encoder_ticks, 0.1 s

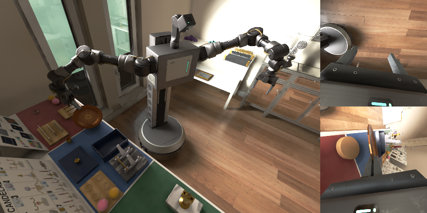R joints 79 134 -115 68 -51 83 100, 19 -704 139, 80 40 -44, 39 21 90, 3. L joints 133 49 -136 88 -81 27 43, 514 487 234, 0 0 -100, 98 22 0, 90. Torso joints 640. Camera 891 -631 833, -62 40 -67, 50 86 5
2942,3567,737,2826,1468,2989,3183,3,3566,2610,506,3052,1126,2353,2535,90,640

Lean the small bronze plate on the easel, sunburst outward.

2912,3551,865,2860,1439,2931,3213,0,3566,2610,506,3051,1126,2353,2534,90,640
